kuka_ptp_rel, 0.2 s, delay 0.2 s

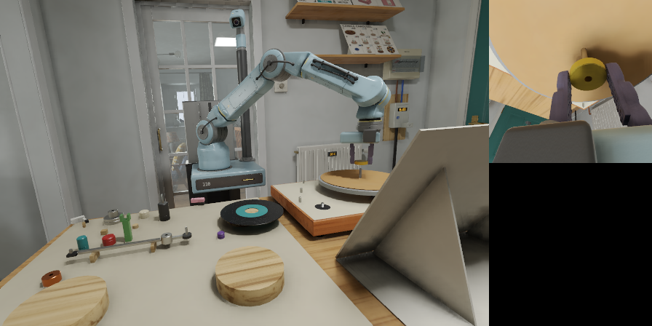R joints -43 51 -1 69 -18 70 61, 529 435 146, 0 0 -100, -62 -79 0, 36. Torso joints 591. Base. Camera 1112 -64 287, -96 19 -19, 20 98 -5

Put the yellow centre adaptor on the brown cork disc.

PTP_REL {A1 -0.05, A2 0.83, A3 0.04, A4 0.20, A5 0.39, A6 -1.23, A7 0.49}
GRIP(25.9)
